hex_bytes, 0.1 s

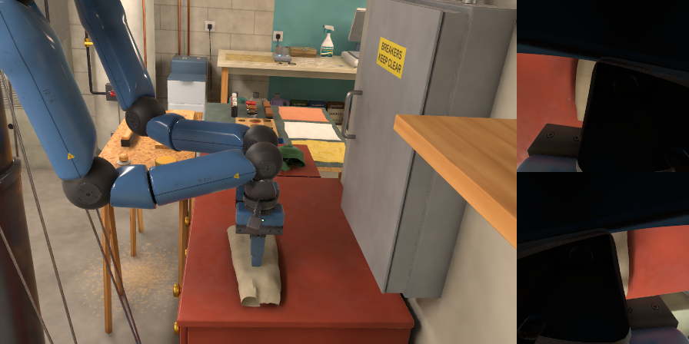R 31 563 833, 0 100 0, 100 0 5, 0. L 26 563 941, 0 100 0, -100 0 -5, 0. Base. Camera 1530, 2 40 92, 100 -6 0

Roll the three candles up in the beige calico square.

7FF808802800800800FFF8017F6809800800800FFF800800800
